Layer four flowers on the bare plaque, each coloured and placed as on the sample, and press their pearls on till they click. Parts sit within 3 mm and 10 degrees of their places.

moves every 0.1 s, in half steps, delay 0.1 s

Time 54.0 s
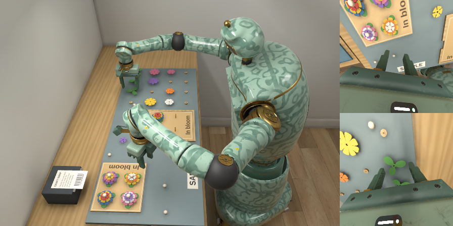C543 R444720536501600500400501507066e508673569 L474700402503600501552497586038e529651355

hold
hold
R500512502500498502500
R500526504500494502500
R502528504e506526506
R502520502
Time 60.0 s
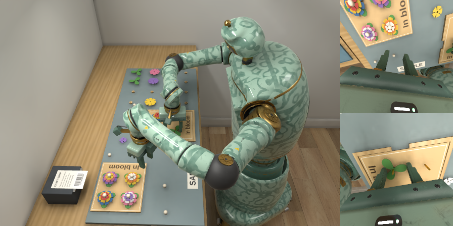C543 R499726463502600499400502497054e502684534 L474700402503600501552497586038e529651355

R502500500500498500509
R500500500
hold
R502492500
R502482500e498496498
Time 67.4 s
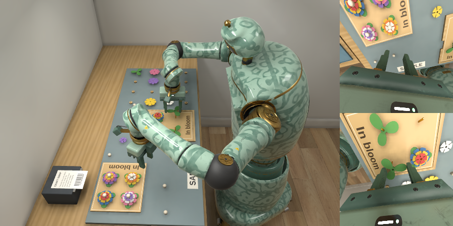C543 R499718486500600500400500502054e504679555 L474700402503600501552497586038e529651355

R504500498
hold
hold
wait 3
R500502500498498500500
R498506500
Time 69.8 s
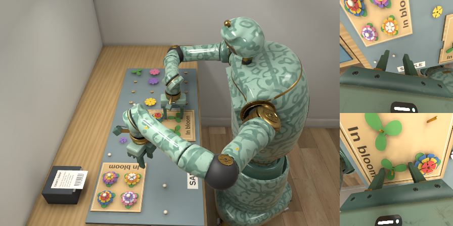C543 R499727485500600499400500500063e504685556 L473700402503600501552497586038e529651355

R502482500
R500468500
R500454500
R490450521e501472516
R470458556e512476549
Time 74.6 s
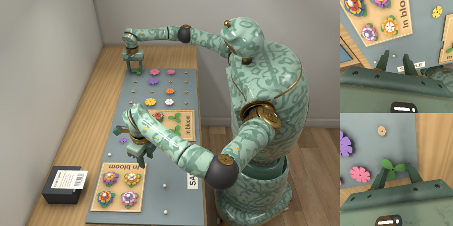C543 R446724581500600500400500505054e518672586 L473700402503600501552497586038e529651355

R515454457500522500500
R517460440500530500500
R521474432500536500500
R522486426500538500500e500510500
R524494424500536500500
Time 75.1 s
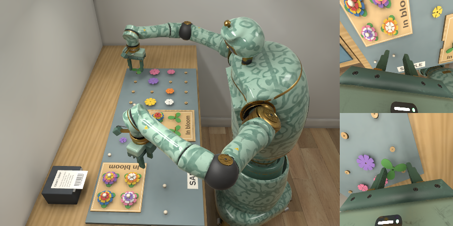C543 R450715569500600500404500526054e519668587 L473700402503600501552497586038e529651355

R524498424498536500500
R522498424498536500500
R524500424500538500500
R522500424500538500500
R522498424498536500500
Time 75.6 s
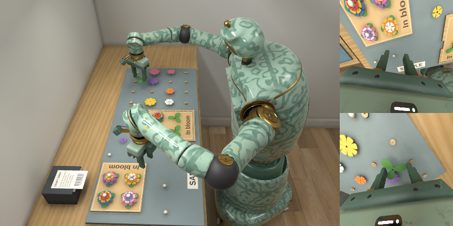C543 R457715546500600501421499561054e517672585 L473700402503600501552497586038e529651355

R524498424498536500500
R524498426500536500500
R522498426500536500500
R524500426500538500500
R524498424498538500500
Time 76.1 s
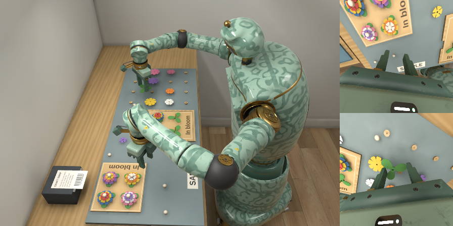C543 R462715528500600500443500582054e512675578 L473700402503600501552497586038e529651355

R522498424498536500500e481496463
R524498424500536500500
R524498426500538502500
R522500426500538500500e480500455
R522498424500536500500e482496453
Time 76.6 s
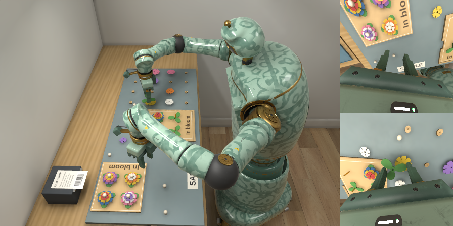C543 R469715506500600500478500598054e507676567 L474700402503600501552497586038e529651355

R524496424500536500500e484496451
R524498426498536500500e486498449
R522500426498538500500
R522498426500538502500e488498443
R524500426500536502500e489496441
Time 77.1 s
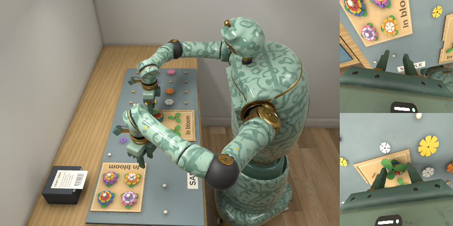C543 R475715486500600499513500599054e503675552 L473700402503600501552497586038e529651355

R523504430498536502500e491502440
R521508436498536500500e496502448
R516512449500534500500
R513512461500528500500
R510512475498520500500
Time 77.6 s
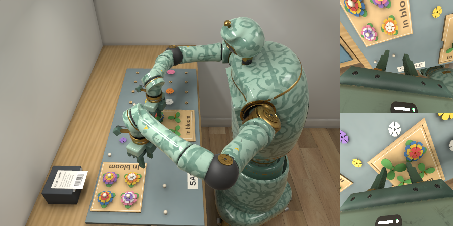C543 R480716470500600500541500591054e501675537 L473700402503600501552497586038e529651355

R507506485498512502500
R504502494500506502500
R502500498500502500500
hold
hold
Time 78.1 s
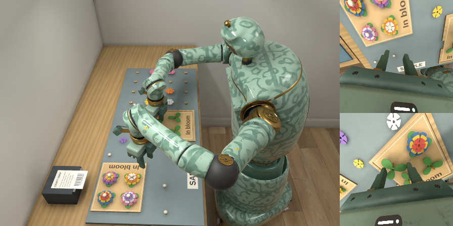C543 R481718466500600499551501586054e501677534 L473700402503600501552497586038e529651355

hold
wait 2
R500502500
R502506500498500500500
R502508500
R502508500
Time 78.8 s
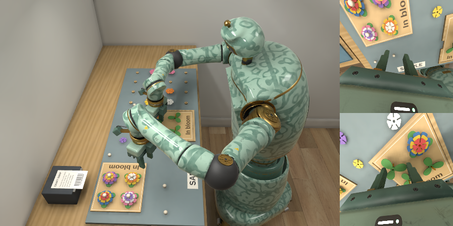C543 R481719466500600499551501586054e501678534 L473700402503600501552497586038e529651355

R502510500
R502514500
R500524500
R500532500
R502524500e500506502
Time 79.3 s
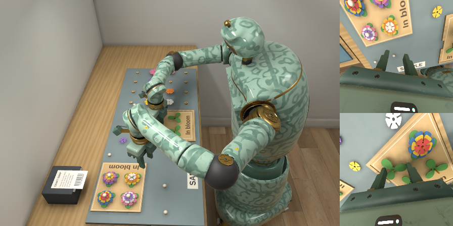C543 R481724466500600499551501586054e501681535 L473700402503600501552497586038e529651355

R502512500e498494502
hold
hold
hold
R500502500500500500510
R500502500500500500509
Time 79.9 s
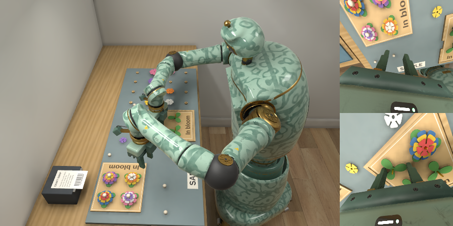C543 R481727466500600499551501586054e501681535 L474700402503600501552497586038e529651355

R502500500
hold
R502494500
R502482500
R500466500
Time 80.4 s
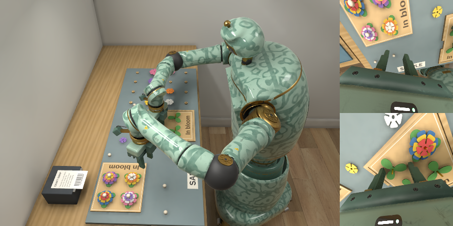C543 R481726466500600499551501586063e501681535 L473700402503600501552497586038e529651355

R500452500
R496450522500504500500
R489460561500508500500
R481474590500512500505
R478486600502514498500
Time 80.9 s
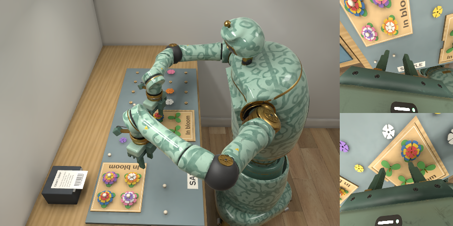C543 R479715474499600498554502584063e501674540 L474700402503600502552497586038e529651355

R478496602502516498500
R480500602502516500500
R480504600502516500500
R481508594502516500500
R484516579500514500500
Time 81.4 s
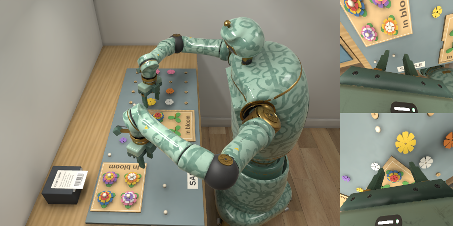C543 R473715501500600499566501575068e505673562 L474700402503600501552497586038e529651355

R489524561500512500500e519522541
R493522541502510500500
R496516524502508500500
R499508512
R500504504
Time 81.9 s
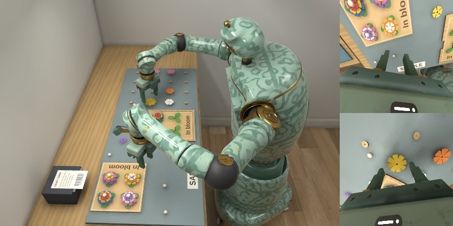C543 R470720514500600500573501568068e510677573 L473700402503600501552497586038e529651355

hold
hold
hold
hold
R502510500500502500500
R504522500
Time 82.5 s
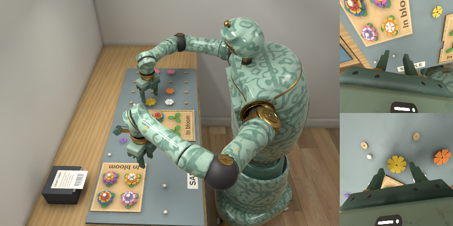C543 R470721514500600500573500568068e510677573 L473700402503600501552497586038e529651355

R504524500500502500500
R502520500
R502514500
R500508500
hold
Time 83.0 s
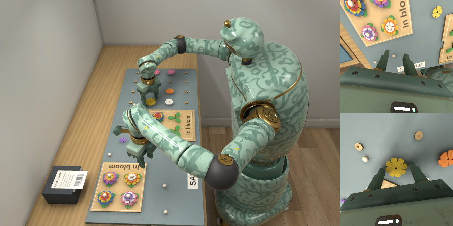C543 R471726514500600500574500567068e510681573 L473700402503600501552497586038e529651355

hold
R502498500500500500485
hold
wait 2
R502496500
R500484500
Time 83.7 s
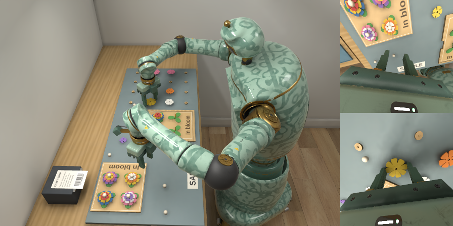C543 R471726514500600500574500567057e510681573 L473700402503600501552497586038e529651355

R504468496
R518450473500494500500
R534444445500486500500
R544458424500482500500
R549478414500482500500
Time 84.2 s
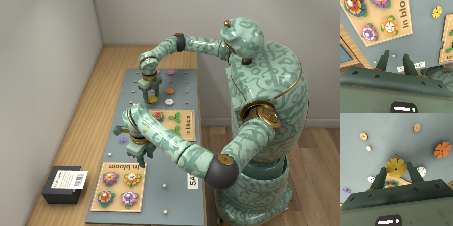C543 R474717508500600500571500571057e508675570 L473700402503600501552497586038e529651355

R553492412500480500500
R555496409500480500500
R555498409498480500500
R553498412498480500500
R550502416498480498500
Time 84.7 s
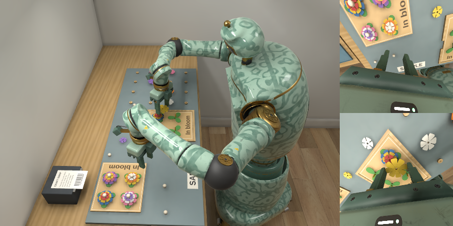C543 R488714484499600500557500582057e503674553 L473700402503600501552497586038e529651355

R548506422500480500500e492512428
R539512437498482500500
R530514452498486500500
R520514470498490500500
R511510483500492500500
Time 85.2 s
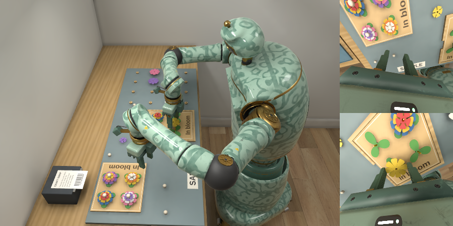C543 R500717466500600500542500591057e501676536 L473700402503600501552497586038e529651355

R505504492
hold
hold
hold
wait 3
R500502500
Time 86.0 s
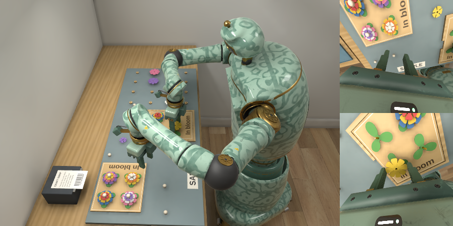C543 R501718463500600500539500592057e501677534 L473700402503600501552497586038e529651355

R500506500502500498500
R500508500
R502508500
R502510500
R502512502
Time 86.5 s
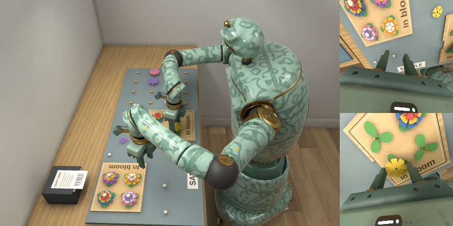C543 R501720463501600501539499592057e501678533 L473700402503600501552497586038e529651355

R502518502
R502524500
R500520500
R500510500
R502504500
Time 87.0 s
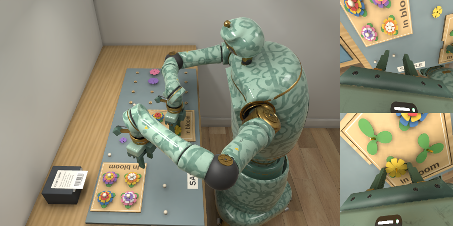C543 R501725463501600501539499592057e501681534 L473700402503600501552497586038e529651355

hold
hold
R502500500500500500510
R502500500500500500508
hold
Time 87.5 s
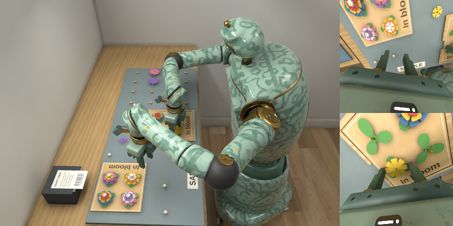C543 R501726463501600501539499592067e501681534 L473700402503600501552497586038e529651355

hold
hold
R500488500
R500478500
R500466502
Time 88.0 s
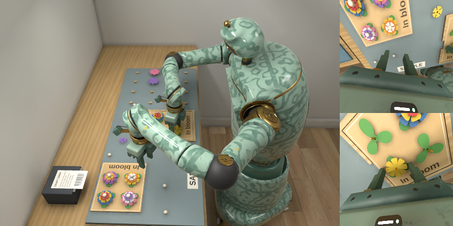C543 R501725463501600501539499592065e501681534 L473700402503600501552497586038e529651355

R499458508
R489458541500498500500
R478466580500494500503
R472480600500490500500
R470492605500490500500
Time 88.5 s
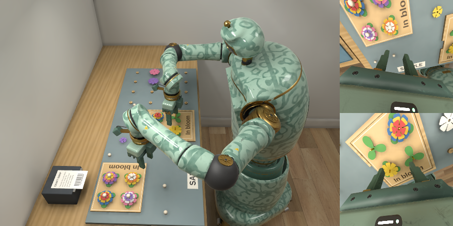C543 R498715472500600500537499593068e501674542 L474700402503600502552497586038e529651355

R470498605502490500500e524498596
R470500607502490498500
R470502607502488498500
R470502607500488500500
R470500605500490500500
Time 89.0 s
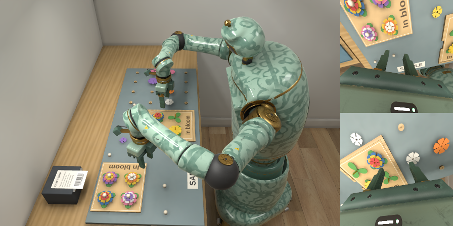C543 R489714503501600500526500597068e507672568 L474700402503600502552497586038e529651355

R472498604502490500500
R470498605502490500500
R470500605500490500500
R470500605500490500500
R472500604500490502500
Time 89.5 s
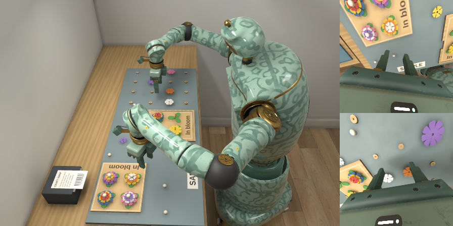C543 R481715528501600500517500598068e520670588 L473700402503600502552497586038e529651355

R474504598502490502500
R475512590502490500500
R480520572500490500500
R486524551500492500500
R493520533502494500500
